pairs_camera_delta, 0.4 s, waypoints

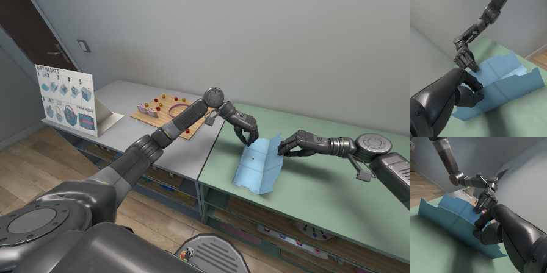R 292 61 518, -52 40 75, -77 -61 -20, 0, tips 16 41 124, 23 52 126, 8 51 125, -10 41 58, -21 41 53. L 168 23 549, 27 73 62, -89 -6 46, 0, tips 14 -42 124, 23 -52 126, 6 -54 125, -10 -43 56, -22 -42 51. Base. Head 22 44. Camera 509, -2 -69 -73

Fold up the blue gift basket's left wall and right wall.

R: position x=-2 y=+1 z=+1 rotation rx=-0.3 ry=-0.3 rz=-0.1 thumb thumb_x=+2 thumb_y=+26 thumb_z=-12 index index_x=-3 index_y=-14 index_z=-7 middle middle_x=-3 middle_y=-12 middle_z=-6 ring ring_x=-1 ring_y=+2 ring_z=-2 little little_x=+0 little_y=+1 little_z=-2 | L: position x=+22 y=+8 z=-5 rotation rx=-3.3 ry=+6.1 rz=-5.7 grip=+1 thumb thumb_x=+0 thumb_y=+3 thumb_z=+0 index index_x=-1 index_y=-3 index_z=+0 middle middle_x=-1 middle_y=-2 middle_z=+0 ring ring_x=+0 ring_y=+0 ring_z=+0 little little_x=+1 little_y=+1 little_z=+0
